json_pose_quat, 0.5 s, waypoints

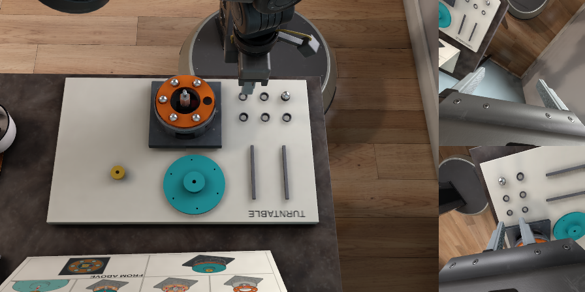R 394 -197 848, 0 0 -100, 98 -19 0, 30. L 567 80 1103, 0 0 -100, -17 98 0, 110. Camera 782 -359 1564, -35 11 -93, 22 98 3
{"right": {"position": [0.394, -0.197, 0.848], "rotation": [0.001, 0.773, 0.635, -0.001], "gripper": 0.030}, "left": {"position": [0.567, 0.080, 1.103], "rotation": [0.001, 0.087, -0.996, 0.001], "gripper": 0.110}}

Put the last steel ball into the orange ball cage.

{"right": {"position": [0.406, -0.116, 0.813], "rotation": [0.001, 0.772, 0.635, 0.001]}, "left": {"position": [0.566, 0.079, 1.104]}}
